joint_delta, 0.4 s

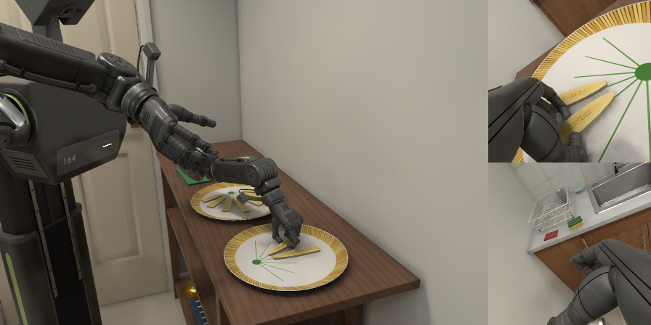R joints 141 41 -127 131 -125 69 10, 533 -127 1205, 73 53 -43, 47 -85 -25, 81, tips 13 -10 103, 18 89 104, 3 90 105, -11 90 102, -24 88 86. L joints 20 31 -25 98 34 -65 3, 544 197 827, 0 0 -100, -92 39 0, 11, tips 14 -22 91, 15 -54 92, 5 -38 54, -8 -35 48, -18 -35 44. Torso joints 748. Base. Camera 851 -660 1379, -41 85 -33, 90 43 -3

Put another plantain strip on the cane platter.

L497499500499499504500489t500497498i500506498m500500500r500501500l500500500 B500500500
